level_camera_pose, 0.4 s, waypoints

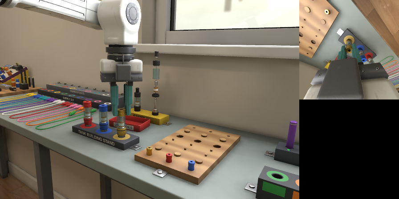R -67 157 557, 0 100 0, -97 0 -26, 21. Base. Camera 246, 0 23 97, 100 -2 0
R483539389500600500403500474021 B500500500

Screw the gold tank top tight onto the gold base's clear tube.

R483539389500600500401500486036
